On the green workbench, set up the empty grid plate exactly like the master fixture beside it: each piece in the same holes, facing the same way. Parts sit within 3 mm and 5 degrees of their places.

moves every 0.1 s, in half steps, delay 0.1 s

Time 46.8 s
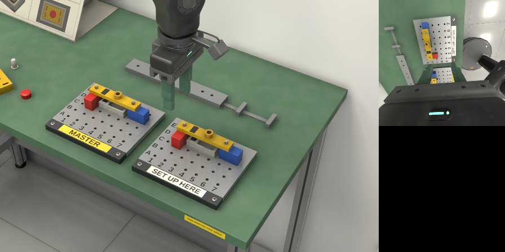C543 R499690474500600501448501415046e422591443

hold
hold
hold
hold
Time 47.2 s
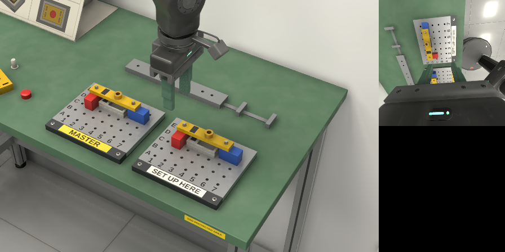C543 R499690474500600501448501415046e422591443

hold
hold
hold
hold
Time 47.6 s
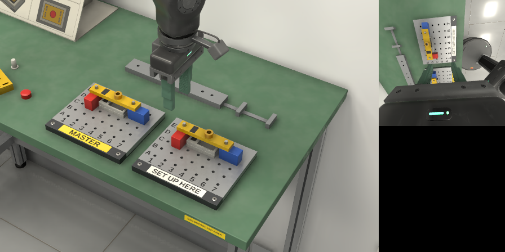C543 R499690474500600501448501415046e422591443

done
